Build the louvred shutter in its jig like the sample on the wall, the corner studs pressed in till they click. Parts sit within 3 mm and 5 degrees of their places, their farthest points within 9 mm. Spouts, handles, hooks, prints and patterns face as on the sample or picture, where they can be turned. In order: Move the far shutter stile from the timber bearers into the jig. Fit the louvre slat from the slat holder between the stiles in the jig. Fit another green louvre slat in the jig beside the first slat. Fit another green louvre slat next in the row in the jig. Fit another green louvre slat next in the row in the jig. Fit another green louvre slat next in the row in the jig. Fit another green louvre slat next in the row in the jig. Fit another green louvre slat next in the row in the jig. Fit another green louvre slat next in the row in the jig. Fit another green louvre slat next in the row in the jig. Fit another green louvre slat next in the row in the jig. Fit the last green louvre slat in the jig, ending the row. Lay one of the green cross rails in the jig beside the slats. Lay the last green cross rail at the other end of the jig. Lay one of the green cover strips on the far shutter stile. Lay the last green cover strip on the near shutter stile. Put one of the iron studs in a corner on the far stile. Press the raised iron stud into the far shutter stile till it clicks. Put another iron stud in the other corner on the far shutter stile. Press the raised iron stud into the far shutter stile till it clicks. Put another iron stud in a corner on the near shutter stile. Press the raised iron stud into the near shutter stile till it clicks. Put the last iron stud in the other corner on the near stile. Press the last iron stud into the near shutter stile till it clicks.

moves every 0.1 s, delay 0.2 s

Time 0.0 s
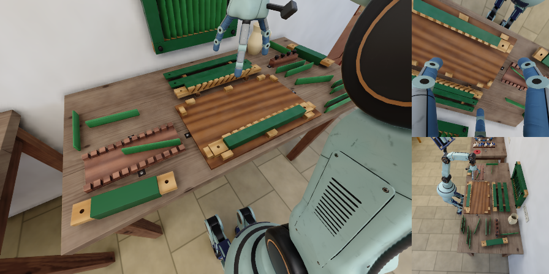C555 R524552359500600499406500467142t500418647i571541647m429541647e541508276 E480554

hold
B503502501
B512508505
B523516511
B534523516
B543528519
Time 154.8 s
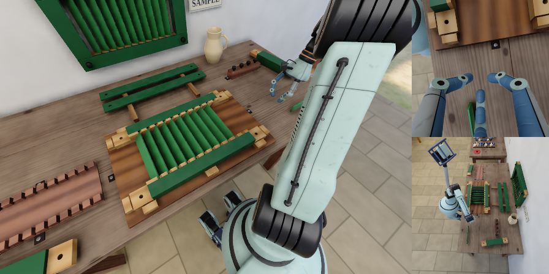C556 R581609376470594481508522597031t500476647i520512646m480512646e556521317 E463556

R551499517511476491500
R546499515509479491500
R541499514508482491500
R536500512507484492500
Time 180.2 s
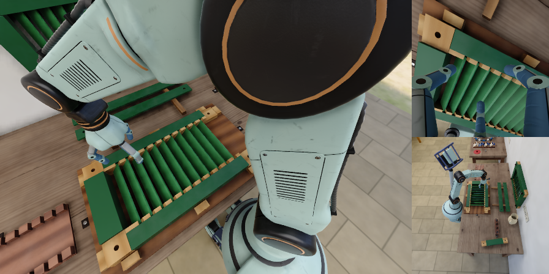C557 R436605309499600500586501550098t500443647i549528646m451529647e513510282 E463556

B509489495
hold
hold
hold
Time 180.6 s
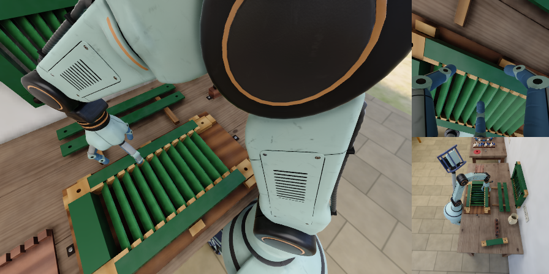C557 R437605309499600500587501550098t500443647i549528646m451529647e514510282 E463556

hold
hold
hold
hold
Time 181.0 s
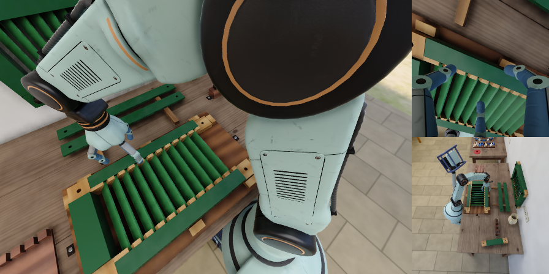C556 R437605309499600500587501550098t500443647i549528646m451529647e514510283 E463556

E502500
E519500
E547500
E575500
E589500
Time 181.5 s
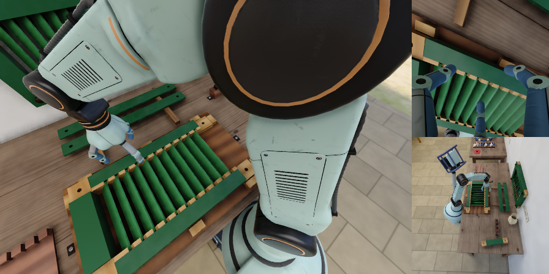C556 R438605310499600500587501549098t500443647i549528646m451529647e514510282 E464556

E580500
E553500
hold
hold
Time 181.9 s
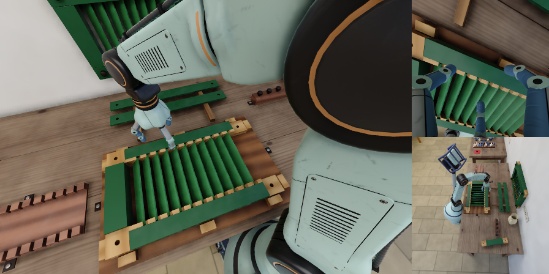C556 R466605326499600500599501517098t500443647i549528646m451529647e530510274 E483556

hold
hold
hold
hold
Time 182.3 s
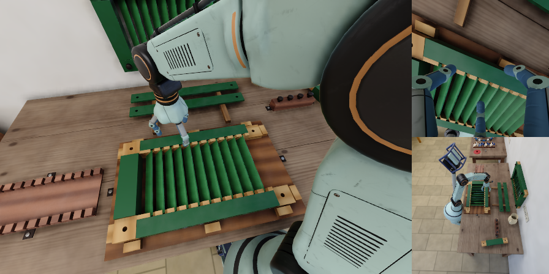C556 R475605328499600500600501508098t500443647i549528646m451529647e533510271 E489556

R501496500500499500500t500498500i502501500m498500500
R504491501500498500500
R513488504500493500500
R523489508500487500500
R535493511500480500500
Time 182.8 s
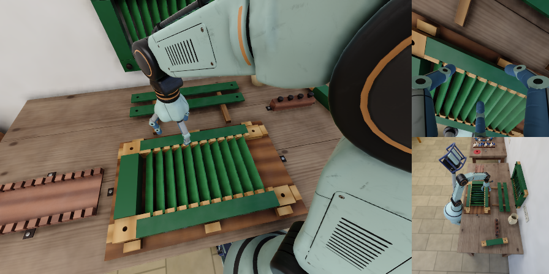C556 R477602329499600500599501511100t500441647i550529646m450529647e534509271 E489556

R544498514500475499500
R550501516500471499500
R553502517501469499500
R555502518501468499500
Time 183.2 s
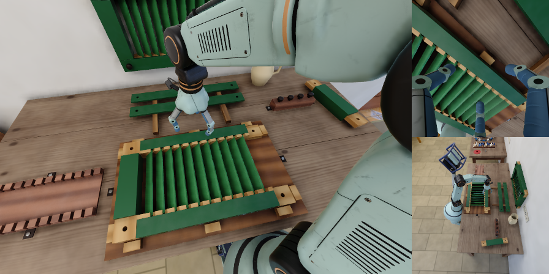C556 R493600334499600500591501542101t500441647i550529646m449529647e540507267 E489556

R555502518500468499500
R556502518500468499500
R555502518501468499500
R555502518501468499500
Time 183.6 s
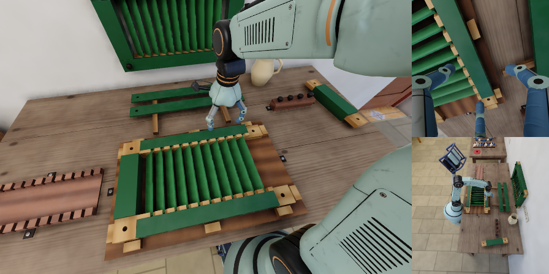C556 R517601341498600499561501579101t500441647i550529646m449529647e545506265 E489556

R555502518500468498500
R555502518500468498500
R555502518500468499500
R554502518501468499500
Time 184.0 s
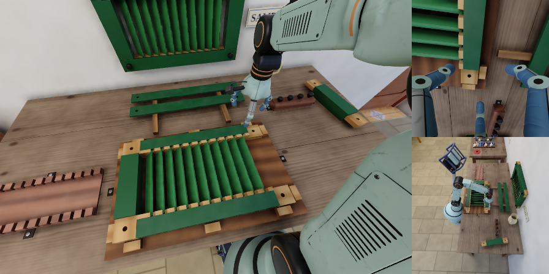C556 R542602349499600499517501599101t500441647i550529646m449529647e547507267 E489556

R555502518501468499500
R555502518500468498500
R555503519500468498500
R555503519500468499500
